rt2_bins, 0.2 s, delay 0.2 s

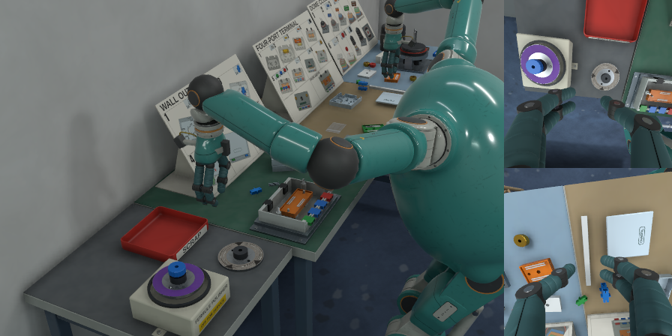R 326 -670 79, -1 0 -100, 12 99 0, 36, tips 0 -27 146, 12 26 147, -12 25 147. L 427 477 222, 0 0 -100, 0 -100 0, 36, tips 0 27 146, 12 -26 147, -12 -26 147. Base. Camera -175 1494 955, 39 -78 -50, -91 -42 -5

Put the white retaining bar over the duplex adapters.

0 128 128 119 128 128 128 182 128 128 128 128 128 128 128 128 128 128 128 128 128 128 128 182 128 128 128 128 128 128 128 128 128 128 128 128
